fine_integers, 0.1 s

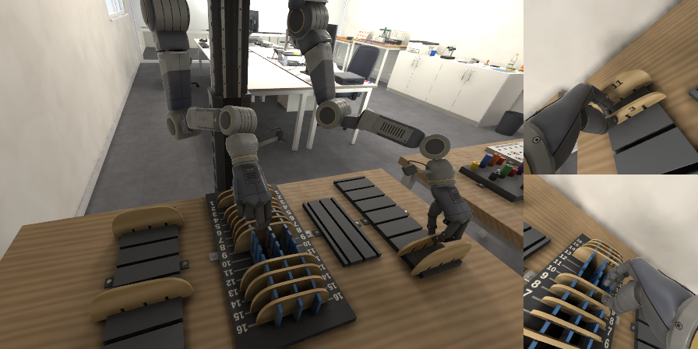R 506 -69 103, 7 3 -100, 100 -2 7, 17, tips 15 30 125, 23 62 126, 6 61 125, -10 41 60, -22 40 55. L 635 397 45, 5 0 -100, -100 0 -5, 1, tips 15 -40 124, 24 -56 125, 6 -56 125, -10 -40 64, -21 -40 57. Base. Camera 877 -217 517, -76 30 -58, 33 94 6
50628,-6876,10335,22163,21819,1129,1677,1465,2960,12454,2319,6168,12585,582,6105,12526,-1025,4139,6048,-2208,4004,5518,63525,39676,4528,-21994,21924,-629,109,1523,-3979,12404,2358,-5581,12543,640,-5595,12513,-994,-3999,6350,-2121,-3951,5732,0,0,0

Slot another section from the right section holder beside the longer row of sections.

49871,-8894,11681,22176,21823,1122,1461,1470,3245,12401,2317,6182,12585,580,6117,12524,-1025,3939,6448,-2108,3904,5918,63526,38973,7709,-21978,21935,-615,0,1703,-5644,11750,2192,-4658,12252,519,-4844,12153,-1000,-4038,6133,-2021,-4051,5532,-3,3,0
